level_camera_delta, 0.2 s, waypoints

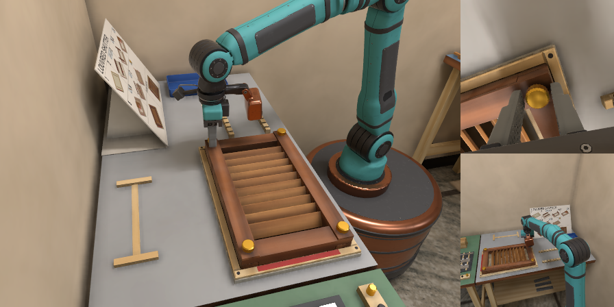R -42 537 747, 0 100 0, -11 0 99, 32. Camera 607, 1 62 78, 100 -2 0

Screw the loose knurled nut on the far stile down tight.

R500499501500483500468
